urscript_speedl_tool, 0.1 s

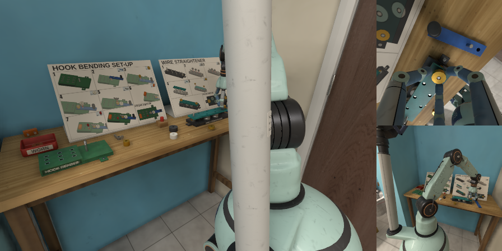R 188 307 956, 1 100 1, 64 1 -77, 36, tips 0 -26 147, 22 12 146, -23 13 147. Base. Camera 364, 1 41 91, 100 -2 0

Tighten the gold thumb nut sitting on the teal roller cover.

speedl(in_tool([0.003, 0.002, 0.000, -0.01, -0.03, -2.06]), a=5)
rq_move(188)
set_thumb([0.000, 0.000, 0.000])
set_index([0.007, 0.010, 0.000])
set_middle([0.000, 0.000, 0.000])
set_base([0.000, 0.000, 0.00])
